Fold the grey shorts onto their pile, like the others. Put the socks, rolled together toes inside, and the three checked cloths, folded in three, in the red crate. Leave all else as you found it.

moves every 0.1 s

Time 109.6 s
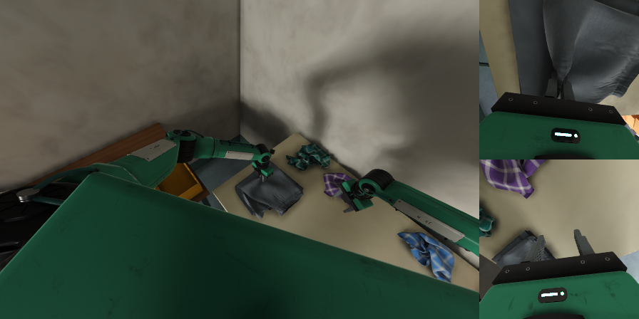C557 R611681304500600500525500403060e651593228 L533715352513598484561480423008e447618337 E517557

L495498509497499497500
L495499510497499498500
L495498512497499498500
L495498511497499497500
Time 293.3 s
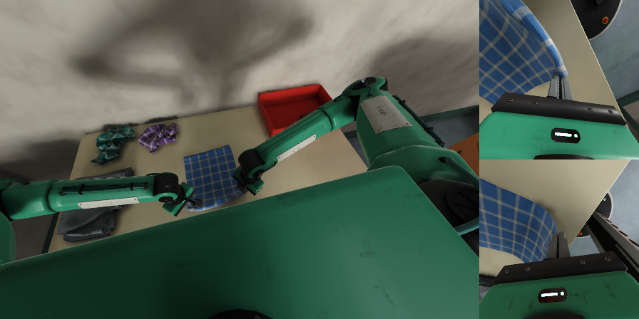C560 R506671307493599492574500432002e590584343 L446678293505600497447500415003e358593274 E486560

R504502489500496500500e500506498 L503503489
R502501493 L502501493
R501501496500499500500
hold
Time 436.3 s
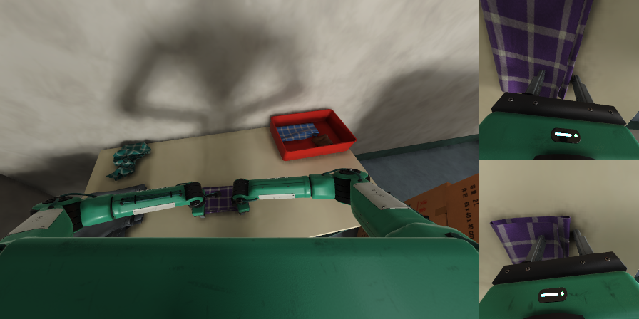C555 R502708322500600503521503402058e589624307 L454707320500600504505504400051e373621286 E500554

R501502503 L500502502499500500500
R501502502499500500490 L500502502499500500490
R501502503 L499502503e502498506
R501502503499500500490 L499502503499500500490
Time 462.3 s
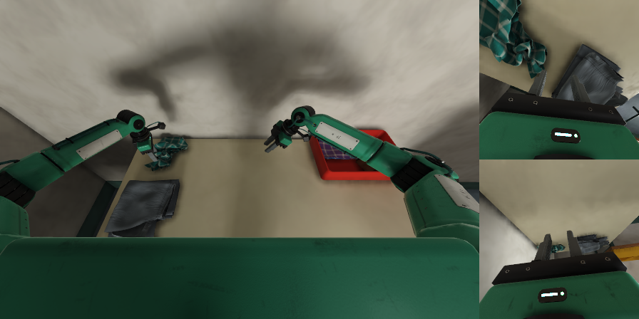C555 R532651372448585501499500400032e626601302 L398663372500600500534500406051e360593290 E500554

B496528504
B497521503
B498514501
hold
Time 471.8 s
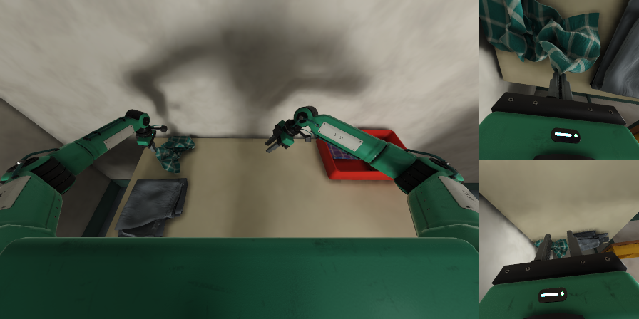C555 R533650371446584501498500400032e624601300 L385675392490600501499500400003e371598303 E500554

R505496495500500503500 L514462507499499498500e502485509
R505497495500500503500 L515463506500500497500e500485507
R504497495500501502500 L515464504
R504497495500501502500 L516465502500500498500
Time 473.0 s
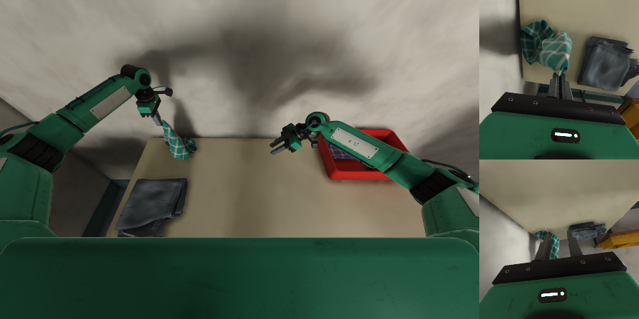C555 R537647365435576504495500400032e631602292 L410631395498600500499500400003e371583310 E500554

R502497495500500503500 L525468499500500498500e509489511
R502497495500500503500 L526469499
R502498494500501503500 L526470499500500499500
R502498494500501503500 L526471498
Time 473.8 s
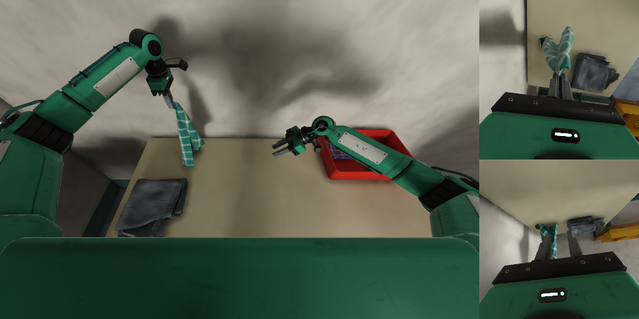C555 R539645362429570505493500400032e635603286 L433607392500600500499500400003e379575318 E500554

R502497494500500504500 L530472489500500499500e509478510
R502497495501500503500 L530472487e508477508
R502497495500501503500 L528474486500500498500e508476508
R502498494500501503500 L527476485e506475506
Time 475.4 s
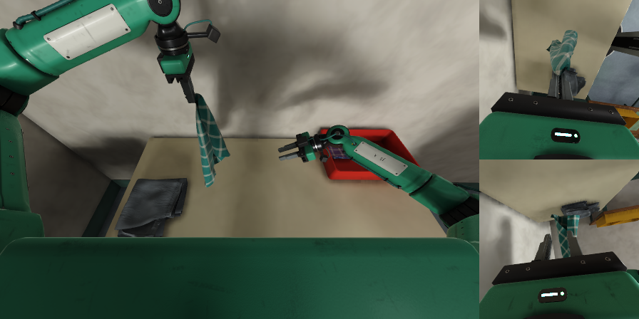C555 R543641354416554507492500400032e641604274 L465576355504600501499501400003e380545320 E500554

R499499498500500501500 L500498493
hold
hold
hold
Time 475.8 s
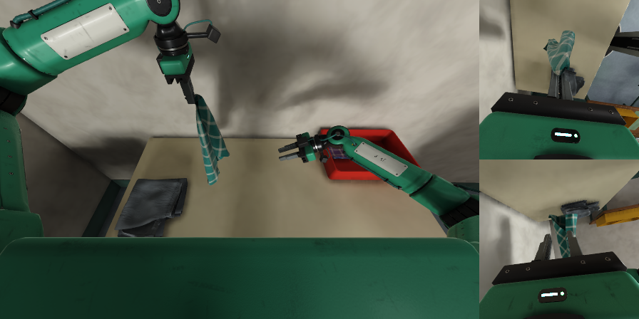C555 R543641354416554507492500400032e641604273 L465576354504600500499500400003e380545320 E500554

hold
hold
R498499498 L498499498
hold
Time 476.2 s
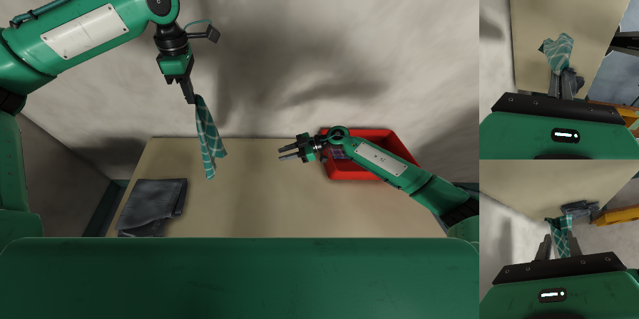C555 R542641354416554507492500400032e641604273 L465576354504600500499500400003e380545319 E500554

hold
hold
hold
hold
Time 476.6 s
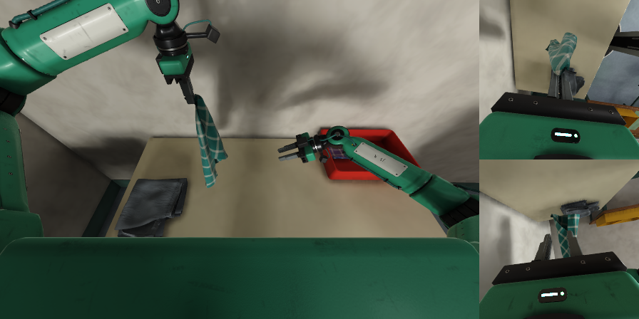C555 R542641354416554507492500400032e641604273 L465576354504600500499500400003e379545319 E500554

hold
hold
hold
hold
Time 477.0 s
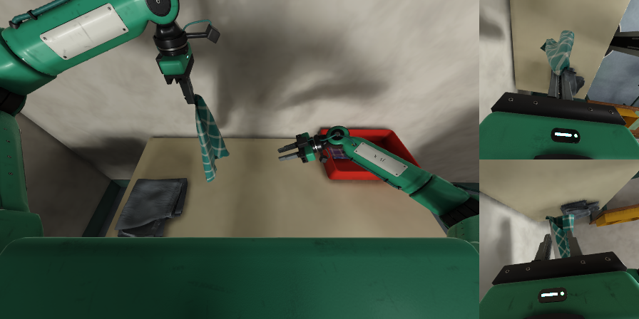C555 R542641354416554507492500400032e641604273 L465576354504600500499500400003e380545319 E500554

hold
hold
hold
hold
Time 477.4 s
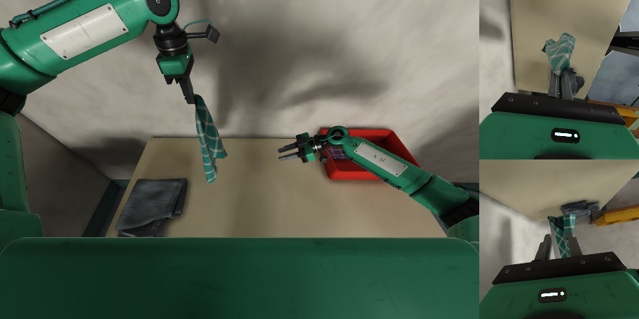C555 R542641354416554507492500400032e641604273 L465576354504600500499500400003e379545319 E500554

hold
hold
hold
hold
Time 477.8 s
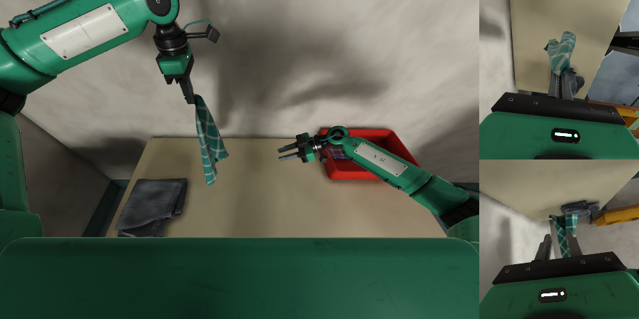C555 R542641354416554507492500400032e641604273 L465576354504600500499500400003e379545319 E500554

hold
hold
hold
hold
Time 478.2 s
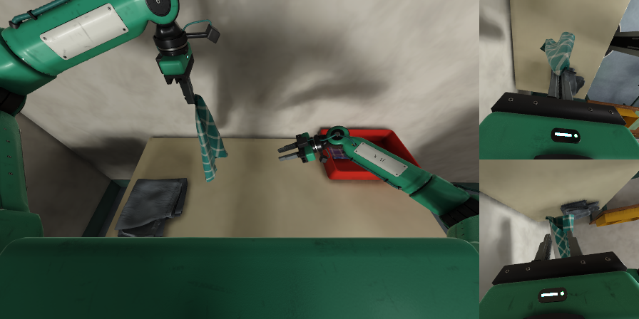C555 R542641354416554507492500400032e641604273 L465576354504600500499500400003e379545319 E500554

hold
hold
hold
hold
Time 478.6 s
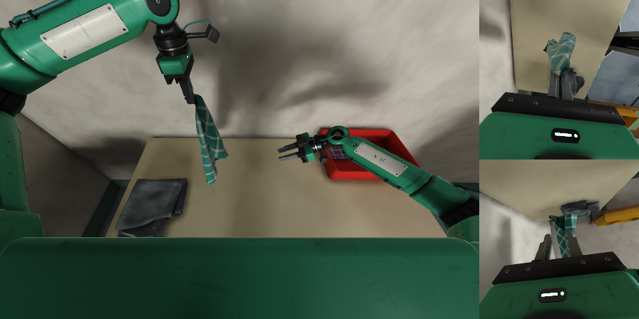C555 R542641354416554507492500400032e641604273 L465576354504600500499500400003e379545319 E500554

hold
hold
hold
hold
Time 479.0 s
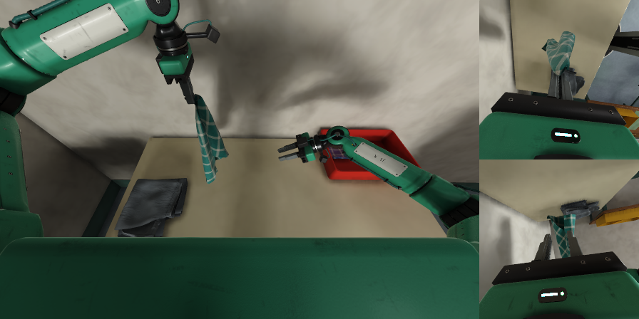C555 R542641354416554507492500400032e641604273 L465576354504600500499500400003e379545319 E500554

hold
hold
hold
hold
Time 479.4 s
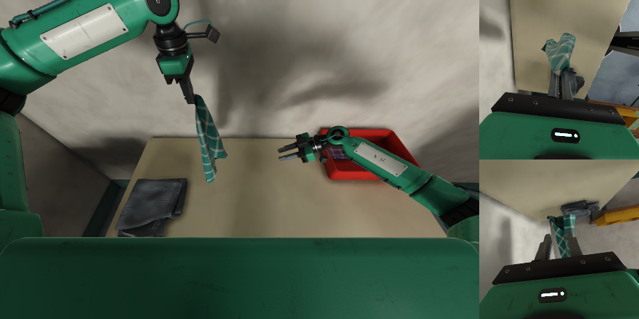C555 R542641354416554507492500400032e641604273 L465576354504600500499500400003e379545319 E500554

hold
hold
hold
hold
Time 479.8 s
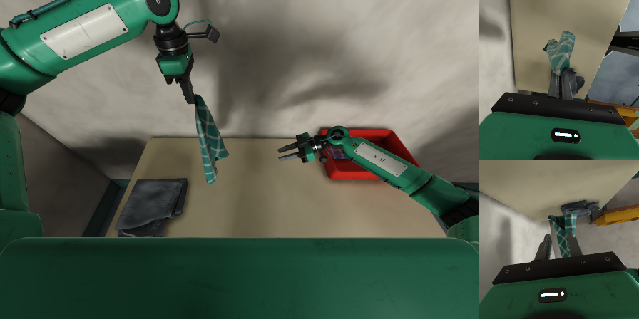C555 R542641354416554507492500400032e641604273 L465576354504600500499500400003e379545319 E500554

hold
hold
hold
hold
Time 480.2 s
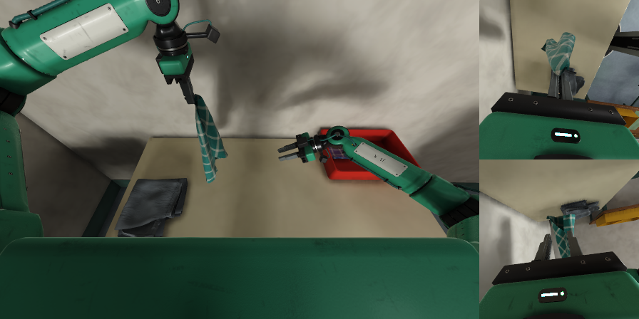C555 R542641354416554507492500400032e641604273 L465576354504600500499500400003e379545319 E500554

hold
hold
hold
hold
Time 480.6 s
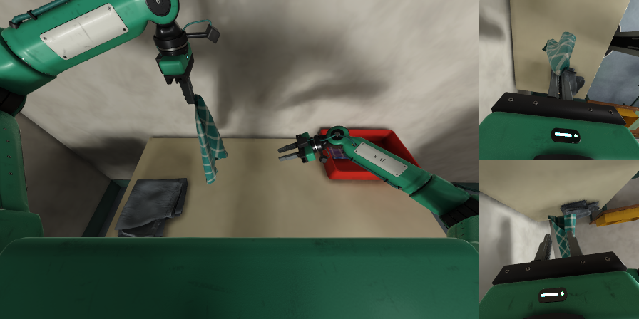C555 R542641354416554507492500400032e641604273 L465576354504600500499500400003e379545319 E500554

hold
hold
L499500499500498500500
L499500499500496500500
L500499499500492500500
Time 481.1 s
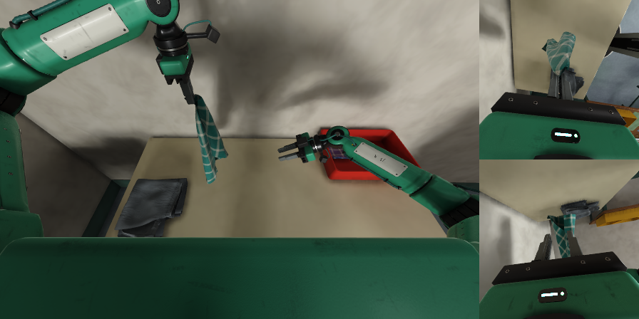C555 R542641354416554507492500400032e641604273 L465576354504600500501500400003e379545319 E500554

L500499498500488500500
L500499498499485500500
L499499499499483500500
L499499499500483501500
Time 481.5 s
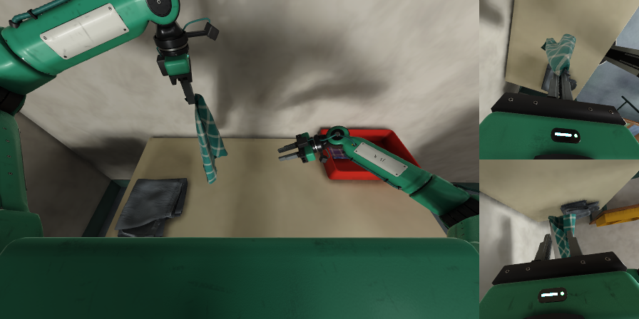C555 R542641354416554507492500400032e641604273 L465576354504600500523499403003e380544319 E500554

L499499499500483501500
L500499498500482500500
L500499499499482500500
L499499499499482501500
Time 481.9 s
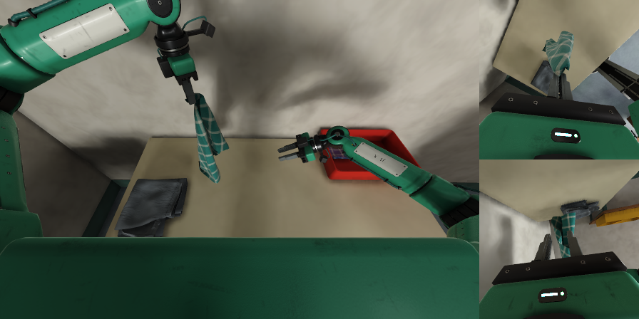C555 R542641354416554507492500400032e641604273 L465576354503600501548499412003e380544319 E500554

L499499499500483501500
L499499498500483501500e500494499
L499499498500482500500
L499499499500482500500
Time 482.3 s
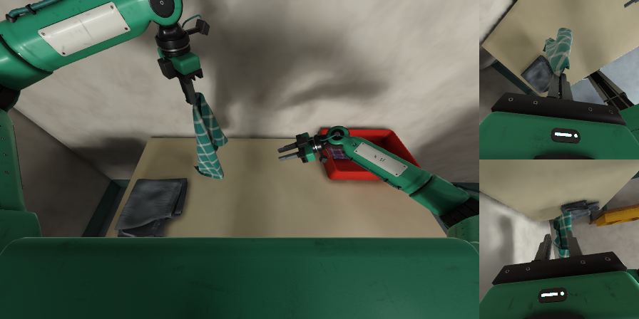C555 R542641354416554507492500400032e641604273 L465576354502600501566499425003e380541319 E500554

L499499499500483500500
L499499499499483501500
L499499498499482501500
L500499498500482501500
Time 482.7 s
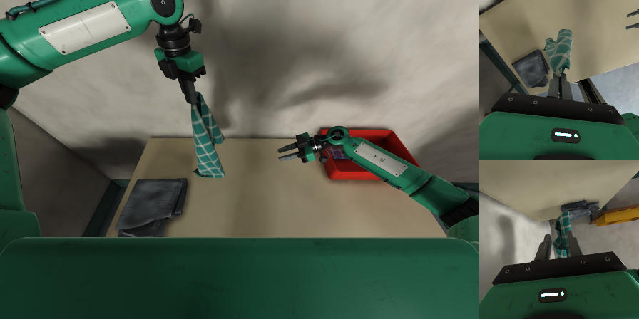C555 R542641354416554507492500400032e641604273 L465576354501600501586500448003e380540319 E500554

L500499498500483500500
L499499499500483500500
L498499499499482500500
L499499498499482501500e502495500
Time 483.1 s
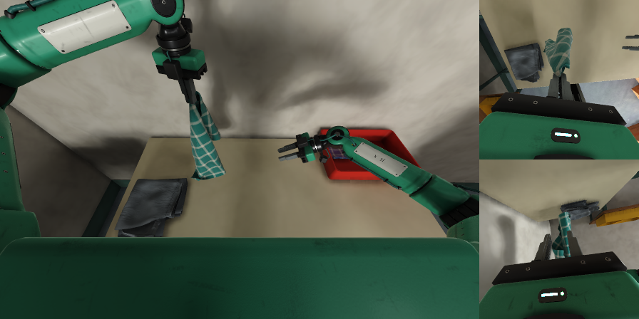C555 R542641354416554507492500400032e641604273 L465576354500600500596500472003e380540319 E500554

L500499498500483501500
L500499498500483500500
L499499498500482500500
L499499499500482500500
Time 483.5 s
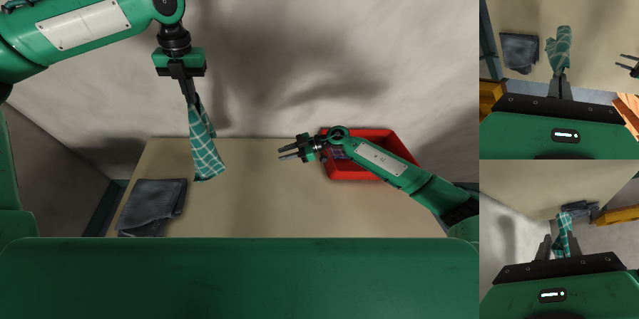C555 R542641354416554507492500400032e641604273 L465576354500600500600500495003e381538319 E500554

L499499499499483499500
L499499499499483499500
L499499499500482500500
L499499498500482500500
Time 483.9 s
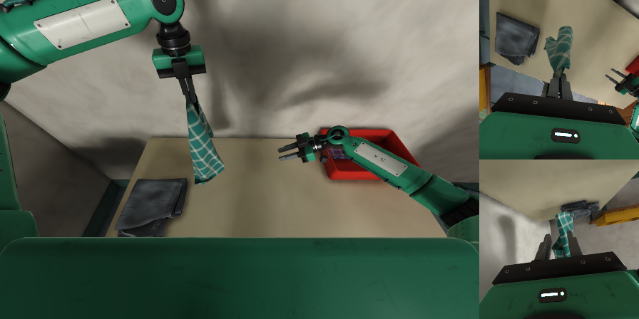C555 R542641354416554507492500400032e641604273 L465576354501600499598500521003e381537318 E500554

L500499498500483499500e500496499
L500499498500483499500
L499499498499482500500
L499500499499482500500
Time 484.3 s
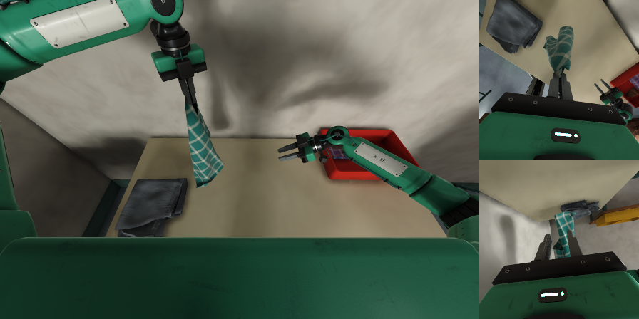C555 R542641354416554507492500400032e641604273 L465576354502600499589499546003e380536318 E500554

L499499499500482500500
L499499499500483500500
L499499499500483499500
L500499499500482499500
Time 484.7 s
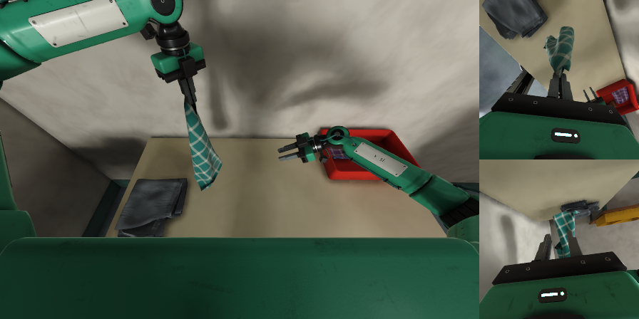C555 R542641354416554507492500400032e641604273 L465576354502600499574499568003e380535317 E500554

L499499498499482500500e501495499
L499499498499483500500
L500499499500483500500
L500500499500482500500
